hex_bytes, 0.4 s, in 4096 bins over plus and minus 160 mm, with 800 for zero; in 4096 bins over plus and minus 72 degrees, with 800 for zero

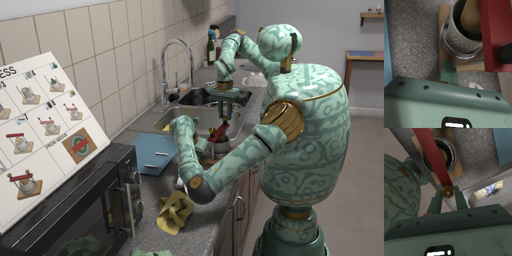R 118 565 1446, 1 100 -1, -82 1 58, 29. L 16 690 1330, 35 82 46, 79 1 -61, 0. Base. Camera 726, -1 39 92, 100 4 0

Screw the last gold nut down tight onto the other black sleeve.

8008008007FE80080B9B8800800800800800800FFF800800800
